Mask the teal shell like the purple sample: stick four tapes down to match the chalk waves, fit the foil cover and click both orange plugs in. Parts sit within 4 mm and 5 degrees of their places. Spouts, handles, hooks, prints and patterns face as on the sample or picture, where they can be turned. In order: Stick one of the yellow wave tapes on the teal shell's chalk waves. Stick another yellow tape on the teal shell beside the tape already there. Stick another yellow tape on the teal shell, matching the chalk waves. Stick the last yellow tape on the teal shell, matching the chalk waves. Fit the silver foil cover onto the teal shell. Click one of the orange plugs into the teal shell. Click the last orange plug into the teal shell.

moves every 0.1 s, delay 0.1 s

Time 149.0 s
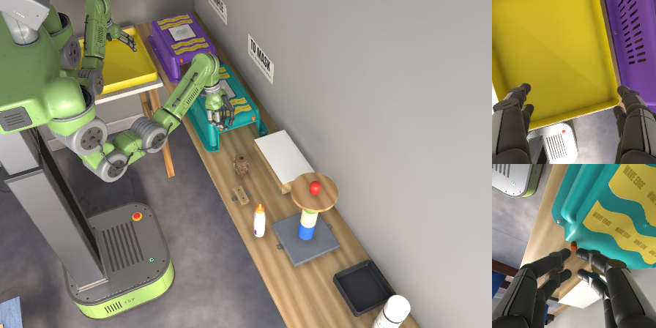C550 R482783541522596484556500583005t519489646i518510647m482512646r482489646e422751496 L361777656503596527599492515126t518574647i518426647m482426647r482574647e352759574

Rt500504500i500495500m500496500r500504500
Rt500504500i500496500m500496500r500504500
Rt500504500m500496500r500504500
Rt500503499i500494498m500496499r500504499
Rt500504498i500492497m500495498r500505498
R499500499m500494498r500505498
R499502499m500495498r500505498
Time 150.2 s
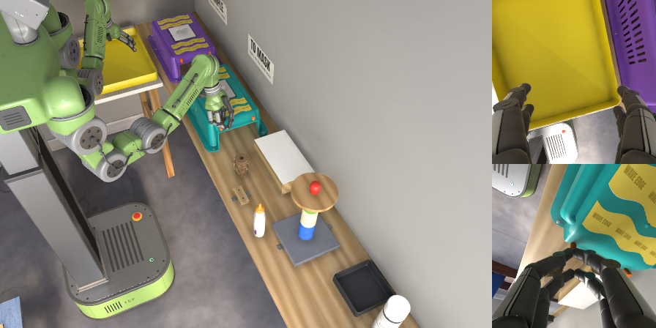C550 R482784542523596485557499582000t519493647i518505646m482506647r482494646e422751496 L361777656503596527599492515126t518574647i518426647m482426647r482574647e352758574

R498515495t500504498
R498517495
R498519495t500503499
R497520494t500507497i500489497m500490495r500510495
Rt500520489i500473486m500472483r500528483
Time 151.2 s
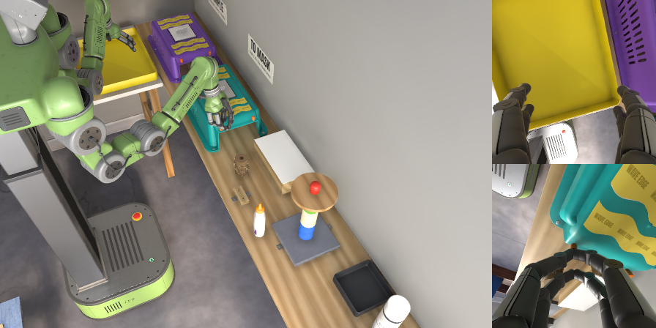C550 R482785541523596487557497582000t518495645i518504643m482505645r482496645e421753495 L361777655504596527599492515126t518574647i518426647m482426647r482574647e352759574

Ri500458470m500459466
R498513496t500519487i500469481m500470478r500530478
R499508497t500492499i500502499m500501496r500498496
R500501499t500471502i500529504m500529501r500471501
R500493499t500469502i500537504m500533502r500467502
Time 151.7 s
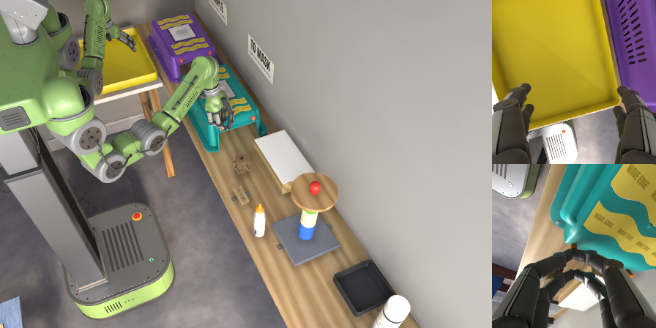C550 R482785541522596486557499582000t518493644i518504642m482505644r482495644e422752495 L361777656503596527599492515126t518574647i518426647m482426647r482574647e352759574

R499482497500500498500i500542505
R498475492501500497500i500518501
R496475480503500495500i500503500
R494479469505500493500
R494482463506500492500i500497500
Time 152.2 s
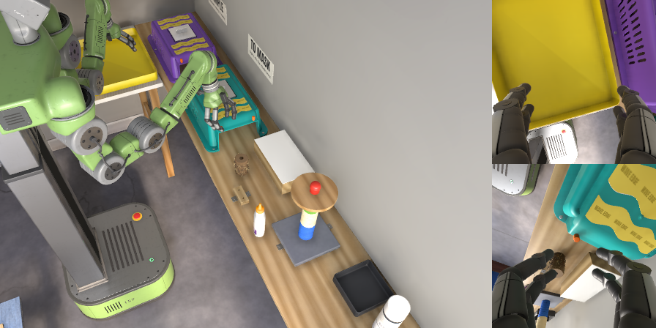C550 R482777538526596487557496582063t518462646i518541647m482538646r482463646e420749493 L361777656503596527599492515126t518574647i518426647m482426647r482574647e352758574

R494483463505500492500
R495486468504500494500
R496490476503500495500i500499500
R498494486502501497500
hold
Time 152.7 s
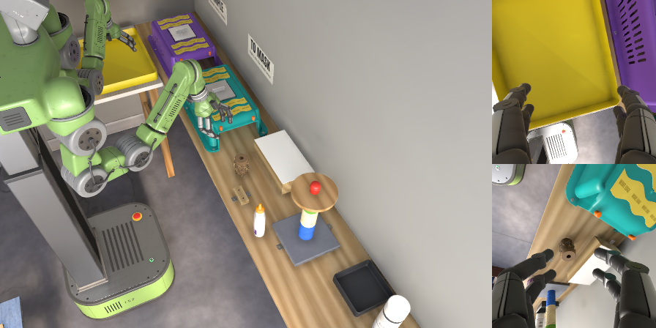C550 R479769522538592496554481582061t518462646i518539647m482538646r482462646e411755479 L361776655503596527599492515126t518574647i518426647m482426647r482574647e352758575

hold
Re495491495
hold
hold
hold
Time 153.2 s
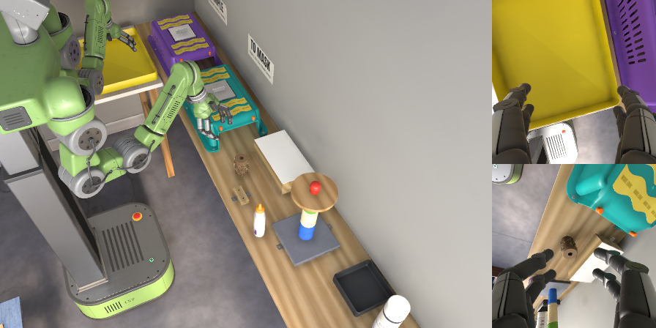C550 R479768521539592496555480581060t518462646i518538647m482538646r482462646e410754478 L361777656503596527599492515126t518574647i518426647m482426647r482574647e352758575

hold
hold
hold
hold
hold
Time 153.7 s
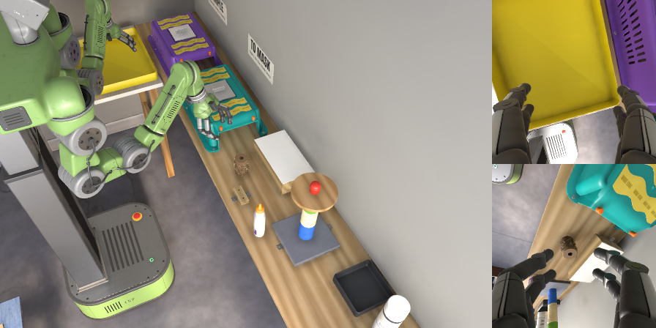C550 R479768521539592496555480581060t518462646i518538647m482538646r482462646e410754478 L361777656503596527599492515126t518574647i518426647m482426647r482574647e352758575

hold
hold
hold
hold
hold
